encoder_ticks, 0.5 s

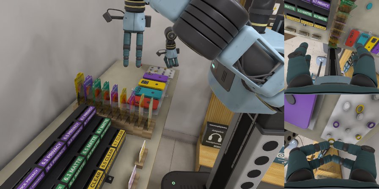R joints 53 124 -85 124 -90 67 -102, 189 -516 60, -16 -4 -99, 23 -97 0, 6, tips 19 -11 109, 19 11 109, -19 6 108, -19 -6 108. L joints 122 18 -94 86 -60 98 -20, 427 21 337, 0 0 -100, 0 -100 0, 112, tips 19 66 131, 19 -66 131, -19 -66 131, -19 66 131. Torso joints 671. Base. Camera 417 627 568, -4 -85 -53, -100 1 7
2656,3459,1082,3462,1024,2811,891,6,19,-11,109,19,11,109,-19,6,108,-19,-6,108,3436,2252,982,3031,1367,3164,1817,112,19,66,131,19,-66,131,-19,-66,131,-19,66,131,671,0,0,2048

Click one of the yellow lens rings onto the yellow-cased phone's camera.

2641,3217,1231,3514,970,2961,1081,0,19,-7,106,19,4,104,-19,1,104,-19,-2,105,3437,2252,982,3032,1367,3163,1817,112,19,66,131,19,-66,131,-19,-66,131,-19,66,131,671,0,0,2048
